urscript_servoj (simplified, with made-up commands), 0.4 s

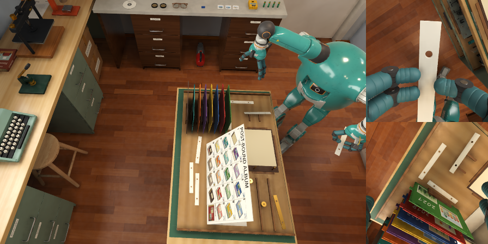R joints 164 -3 107 80 59 109 44, 513 -242 1115, 0 0 -100, 0 100 0, 126, tips 0 -75 146, 12 74 147, -12 74 147. L joints 158 89 -99 101 -60 105 -26, 455 300 1062, 0 0 -100, 33 -94 0, 14, tips 0 16 130, 12 -15 131, -12 -15 131. Torso joints 346. Base. Camera 1272 203 2002, -28 -39 -88, -81 58 0
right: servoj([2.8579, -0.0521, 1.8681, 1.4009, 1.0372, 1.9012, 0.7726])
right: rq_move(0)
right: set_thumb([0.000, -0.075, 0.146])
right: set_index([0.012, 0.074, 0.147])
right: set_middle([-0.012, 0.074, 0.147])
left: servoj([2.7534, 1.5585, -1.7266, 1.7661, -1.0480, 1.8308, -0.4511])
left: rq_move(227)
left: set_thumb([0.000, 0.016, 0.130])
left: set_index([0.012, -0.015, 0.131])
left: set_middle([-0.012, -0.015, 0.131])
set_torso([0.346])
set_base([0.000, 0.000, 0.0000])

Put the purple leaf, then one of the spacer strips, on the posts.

right: servoj([2.8670, -0.0557, 1.8644, 1.4207, 1.0312, 1.8993, 0.7575])
left: servoj([2.7633, 1.5636, -1.7222, 1.7818, -1.0440, 1.8354, -0.4366])
left: rq_move(255)
left: set_thumb([0.000, 0.012, 0.127])
left: set_index([0.012, -0.012, 0.130])
left: set_middle([-0.012, -0.013, 0.130])
set_base([0.045, 0.020, -0.0195])
